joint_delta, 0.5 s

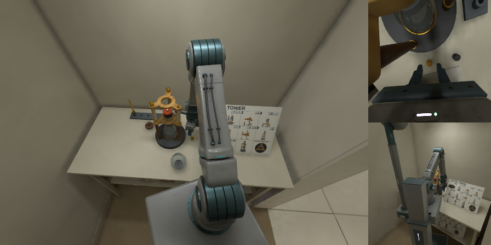R joints 12 48 -1 115 10 16 -77, 496 -95 84, 2 3 -100, 81 -58 0, 36. Torso joints 596. Base. Head -19 52. Camera -5 124 861, 58 -20 -79, -33 -94 0

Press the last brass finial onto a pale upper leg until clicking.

R490517491498505485516500 B500500500
